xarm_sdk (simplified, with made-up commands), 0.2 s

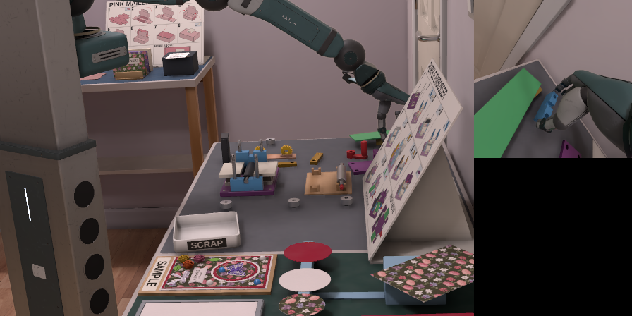R 487 -640 37, -7 -9 -99, 66 -75 2, 42, tips 15 8 124, 15 87 125, 6 43 66. Base. Camera -1229 -1466 591, 75 59 -30, 59 -80 -8
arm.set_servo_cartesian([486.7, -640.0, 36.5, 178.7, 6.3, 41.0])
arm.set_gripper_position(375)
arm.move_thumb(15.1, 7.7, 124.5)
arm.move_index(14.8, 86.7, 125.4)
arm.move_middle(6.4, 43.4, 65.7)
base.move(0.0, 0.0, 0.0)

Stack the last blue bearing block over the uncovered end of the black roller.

arm.set_servo_cartesian([485.7, -639.9, 69.4, 178.8, 6.4, 41.0])
arm.set_gripper_position(246)
arm.move_thumb(16.7, 33.3, 121.4)
arm.move_index(16.8, 61.8, 122.5)
arm.move_middle(6.4, 43.4, 64.1)
